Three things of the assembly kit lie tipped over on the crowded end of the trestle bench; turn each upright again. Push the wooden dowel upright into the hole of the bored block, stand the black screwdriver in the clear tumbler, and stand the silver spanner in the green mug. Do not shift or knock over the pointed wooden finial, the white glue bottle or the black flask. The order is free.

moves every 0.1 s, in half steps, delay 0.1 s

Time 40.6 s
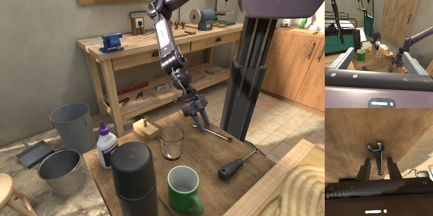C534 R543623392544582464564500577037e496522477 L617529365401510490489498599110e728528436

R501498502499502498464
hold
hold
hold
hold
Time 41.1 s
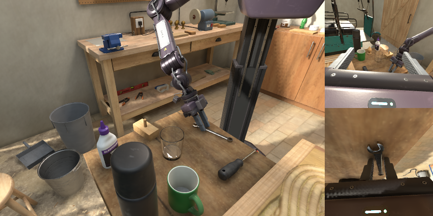C534 R543623392545582463564499577015e496522477 L617529365401510490489498599110e728528436

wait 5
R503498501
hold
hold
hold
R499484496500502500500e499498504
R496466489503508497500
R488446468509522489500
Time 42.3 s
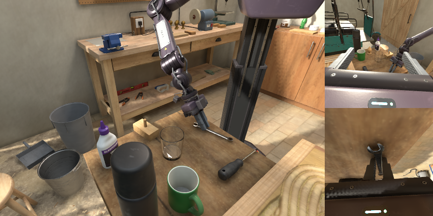C534 R543621392544582463565499576014e496522478 L617529365401510490489498599110e728528436

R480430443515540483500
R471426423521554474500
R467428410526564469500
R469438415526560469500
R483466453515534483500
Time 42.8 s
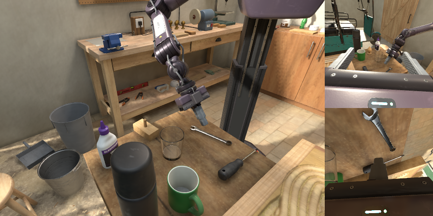C534 R537604375544580458587475543000e495522473 L617529365401510490489498599110e728528436

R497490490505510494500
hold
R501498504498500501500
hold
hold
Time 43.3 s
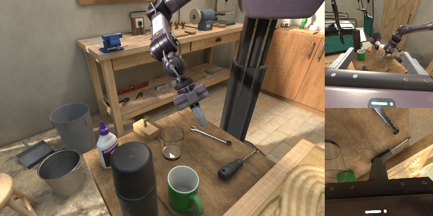C534 R534600369544579457590465527000e496524470 L617529365401510490489498599110e728528436

R502504512497492503510
R500510525492480509524
R500522546486466517500
R500530561482452522536
R501538571479444526500 L501498504
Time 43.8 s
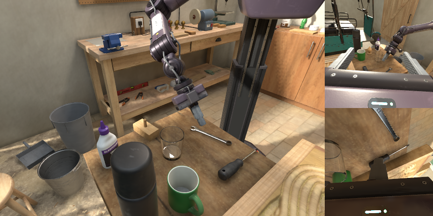C534 R534602374545579459587473542002e494521472 L617529365401510490489498599110e728528436

R503542568478442524522
R507544555483452518500
R511540534487468512500
R512530513492482509500
R511520503
